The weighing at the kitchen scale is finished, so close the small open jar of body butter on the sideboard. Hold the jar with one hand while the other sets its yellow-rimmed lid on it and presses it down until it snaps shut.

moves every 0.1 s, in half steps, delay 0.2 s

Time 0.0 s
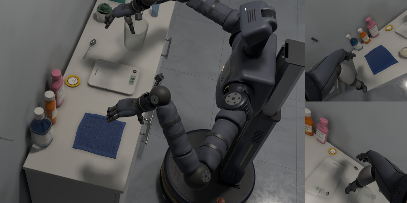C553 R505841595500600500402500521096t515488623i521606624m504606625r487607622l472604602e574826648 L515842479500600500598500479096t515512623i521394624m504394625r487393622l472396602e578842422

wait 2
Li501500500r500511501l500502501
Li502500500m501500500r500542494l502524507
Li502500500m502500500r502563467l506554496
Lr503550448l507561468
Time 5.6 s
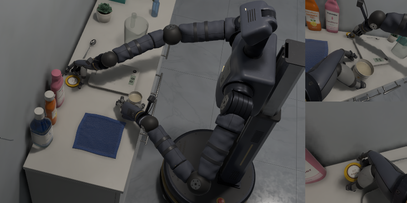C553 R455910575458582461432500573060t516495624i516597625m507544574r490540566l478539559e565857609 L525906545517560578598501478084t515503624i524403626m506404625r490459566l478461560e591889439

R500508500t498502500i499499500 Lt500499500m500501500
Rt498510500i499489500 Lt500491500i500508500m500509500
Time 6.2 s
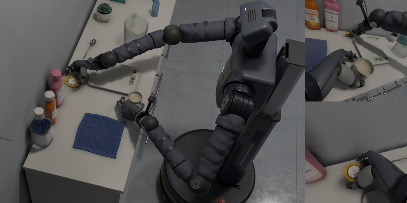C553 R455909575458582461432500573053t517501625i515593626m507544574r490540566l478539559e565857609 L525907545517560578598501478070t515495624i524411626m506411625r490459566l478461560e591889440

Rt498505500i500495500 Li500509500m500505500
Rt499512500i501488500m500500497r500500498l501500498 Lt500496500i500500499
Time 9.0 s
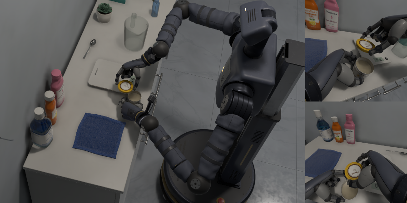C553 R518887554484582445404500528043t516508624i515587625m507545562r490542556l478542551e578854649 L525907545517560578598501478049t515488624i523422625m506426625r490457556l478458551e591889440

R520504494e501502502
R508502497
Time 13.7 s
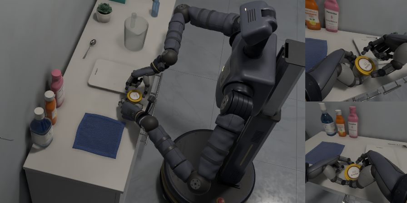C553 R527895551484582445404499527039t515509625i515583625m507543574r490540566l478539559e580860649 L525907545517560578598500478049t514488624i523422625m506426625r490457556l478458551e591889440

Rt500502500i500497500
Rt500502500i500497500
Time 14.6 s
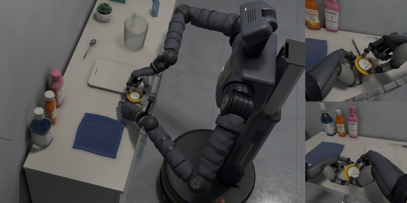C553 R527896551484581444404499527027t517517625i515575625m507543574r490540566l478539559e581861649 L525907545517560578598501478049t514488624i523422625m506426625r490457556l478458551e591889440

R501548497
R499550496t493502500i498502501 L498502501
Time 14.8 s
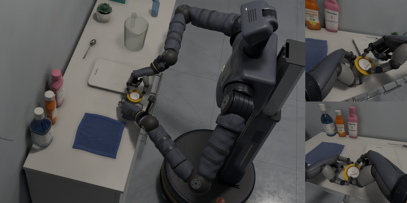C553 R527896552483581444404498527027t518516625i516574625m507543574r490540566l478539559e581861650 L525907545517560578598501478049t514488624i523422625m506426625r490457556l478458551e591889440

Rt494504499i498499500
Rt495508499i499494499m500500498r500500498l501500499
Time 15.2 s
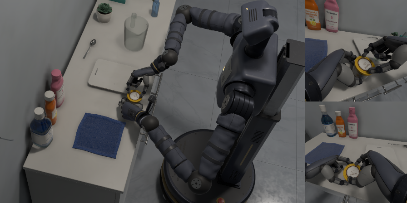C553 R527897552482580443404497526027t520516624i517574625m507543574r490540566l478539559e582862650 L525907545517561578598501478049t514487624i523421625m506425625r490457556l478458551e591889440

Rt495516498i500487498m500500497r500500497l501500497
Rt494512498i499490499m500500497r500500497
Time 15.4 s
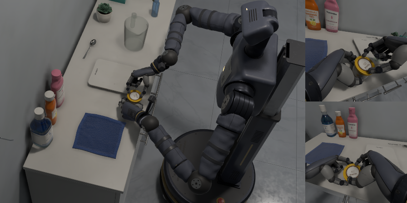C553 R527897552482580443404497526027t521517624i517573624m507543573r490540564l479539558e582862650 L525907545517560578598501478049t514487624i523421625m506425625r490457556l478458551e591889440

R504550492t493506499i498494500m500500497l500500498
R507550493t493500501i498497501m500500497r500500497l500500498
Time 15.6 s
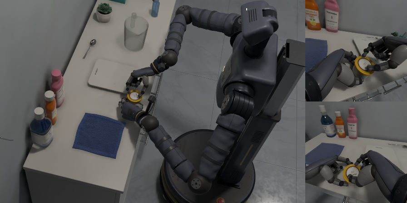C553 R526897552481580443404496527019t523523623i518571624m507543571r490540562l479540556e582863650 L525907545517560578598501478049t514488624i523421625m506425625r490457556l478458551e591889440

R507550493t493497501i498499501m500500497l500500498
Rt493495501i498501501m500501498r499501499l500501499
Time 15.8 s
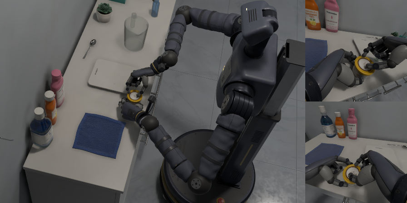C553 R526897552480580444404495527015t523527623i518570623m507543569r490540561l479540555e582863650 L525907545517560578598501478049t514487624i523421625m506425625r490457556l478458551e591889440

Rt493494501m500501500r499502500l500501500
R507544493t493493501i498503501m500500502r500501502l500500502
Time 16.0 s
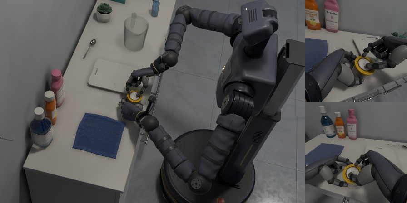C553 R526897552480580444404495527014t522528623i517571624m507544566r491540559l479540553e582863650 L525907545517560578598501478049t514488624i523421625m506425625r490457556l478458551e591889440

R504534492t493492502m500499503r500500503l500499503
R504522492m500499504r500500503 Lt501490499i500506499m500506498
R504510492502498489500i498503502r500500502l501500502 Lt500499500i500499500m500500501
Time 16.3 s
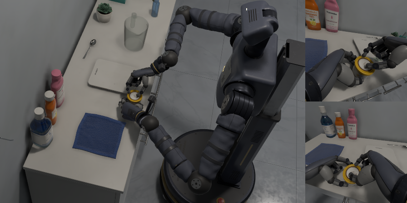C553 R526897552480580444404495527015t522528623i518571624m507544567r490541559l478540554e582863650 L525907545517560578598501478049t514488624i523421625m506425625r490457556l478458551e591889440

R504500495m500500502r500500502 L498500501t500501500i500498500m500498500
R502492496m500500502l501500501 Lt500502500i500497500m500496500
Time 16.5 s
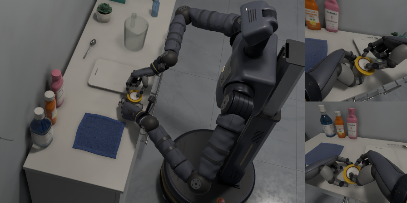C553 R526897552481581444404496528015t521528623i517571624m507543569r490541562l478540556e582863649 L525907545517560578598501478050t514488624i523421625m506426625r490457556l478458551e591889440

R501480497t497493501i499504501l500500501 Lt500503500i500496500m500495500
R499468498t498484501i499515501m500500502r500500502l500500502e490476500 Lt500507500i500493500m500489500r500501502l500501501
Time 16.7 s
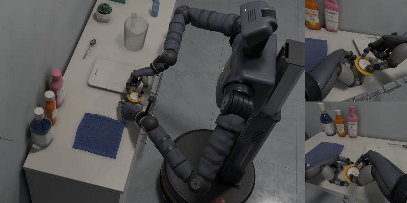C553 R527896551483582445404499527020t518523624i516573625m507543571r490541563l479540557e581862649 L525907545517560578598501478052t514490624i523420625m506425626r490457556l478458551e591889440

R498462501t499473500i500524500m500500502e491474501 L498494490t500513500i500485500m500482500r500503503l500500503
R500456507t500473498i500526498r500500502e495472506 L494486470t501519499i500482501m500477500r500502506l500501503
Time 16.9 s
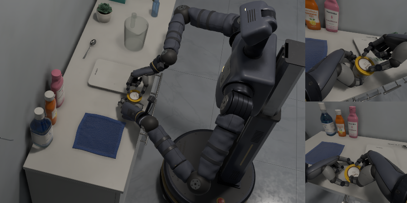C553 R527894551484582445404500527024t516520625i515575626m507543572r490541563l479540557e580861649 L525907545517560578598500478056t514491624i524418625m506422625r490457556l478458551e591889440

R503446515i501517497l500499501e500466517 L490474451t501515499i500486500m500481500r500501504l501503504
R506432523e503458522 L487462439r500500503l501502505
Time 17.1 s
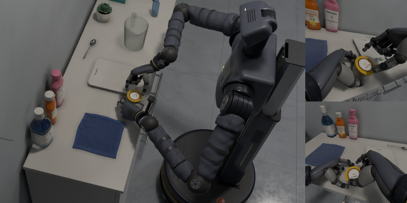C553 R526890551484582445404500527046t515505626i515589627m507543573r490541565l479540559e579858649 L525907544517560578598501478070t514497624i524411625m506413626r490459558l478459552e591889439

R509424530t500497499e507454524 L486452434i500496499r500500502l500500503
R514426534e512456528 L486448437t500501500r500500502l500499503
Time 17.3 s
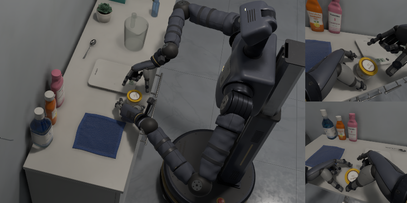C553 R527884553485582445404500527068t515491624i515603624m507543574r490541566l479539559e579854651 L524904539517560578598501478096t515510624i524398625m506398626r490460561l478460555e591884435

R513438532e515462529 L488452448r500500502
R512454528 L490462461r500500502
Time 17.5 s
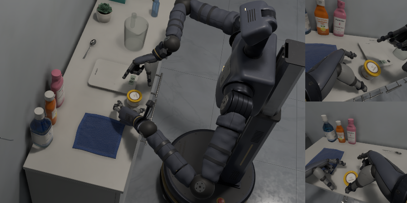C553 R528876556484582445404500527071t515488623i515606624m507543574r490541566l479539560e580849653 L522899532517560578598501478096t515512623i524396625m506394626r490460562l478461558e591877429

R508472519 L495476475r500500502l501501501
L498490490
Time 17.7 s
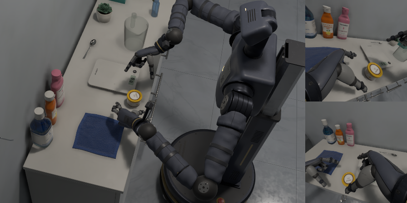C553 R529869560484582445404500527072t515488623i516606624m507543574r490541566l479539560e582845657 L521893526517560578598501478096t515513623i524395624m506394626r490460564l478460559e592870425

hold
hold
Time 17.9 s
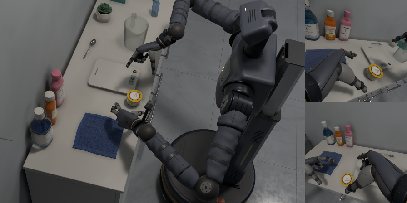C553 R530865562485582445404500527072t515488623i516606624m507543574r490541566l479539560e583843658 L520890523517560578598501478096t515512623i524394624m506394626r490460565l478461560e592867423

R500500500
hold
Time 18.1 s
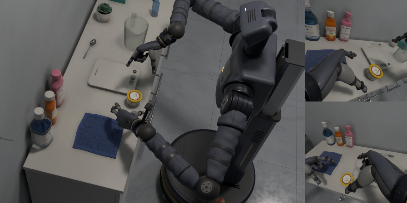C553 R530865562485582445404500527072t515488623i516606624m507543574r490541566l479539560e583843659 L520890523517560578598501478096t515512623i524394624m506394626r490460566l479461560e592867423

hold
hold
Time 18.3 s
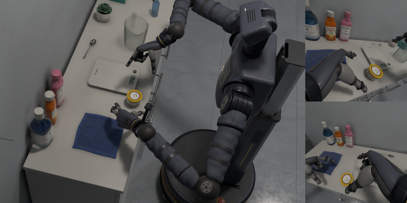C553 R530865562485582445404500527072t515488623i516606624m507543574r490541566l479539560e583843659 L520890523517560578598501478096t515512623i524394624m506394626r490460566l479461560e592867423

hold
hold
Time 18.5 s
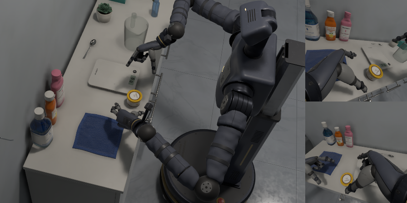C553 R530865562485582445404500527072t515488623i516606624m507543574r490541566l479539560e583843659 L520890523517560578598501478096t515512623i524394624m506394626r490460566l479461560e592867423

hold
hold
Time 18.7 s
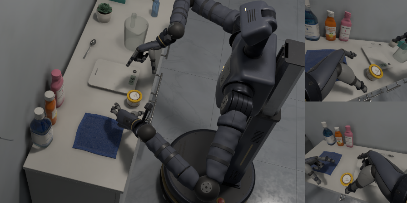C553 R530865562485582445404500527072t515488623i516606624m507543574r490541566l479539560e583843659 L520890523517560578598501478096t515512623i524394624m506394626r490460566l479461560e592867423

hold
hold
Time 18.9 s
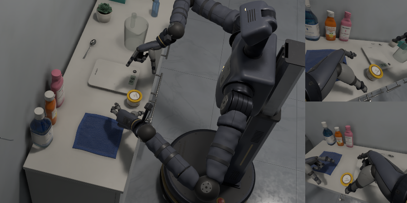C553 R530865562485582445404500527072t515488623i516606624m507543574r490541566l479539560e583843659 L520890523517560578598501478096t515512623i524394624m506394626r490460566l479461560e592867423

done
